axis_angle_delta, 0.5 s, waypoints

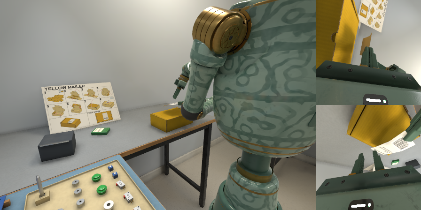R 552 18 173, 21 38 -90, -87 50 0, 26. L 449 49 150, 77 64 -8, 8 3 100, 0. Base. Camera -272 592 374, 85 -46 -25, -47 -88 -1

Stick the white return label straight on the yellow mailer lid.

right position: -1.1 4.5 -2.5
left position: -0.5 0.5 -4.5; rotation: 0.00 0.01 -1.00 1.4; gripper: 0.0
base: 0.0 0.0 0.0
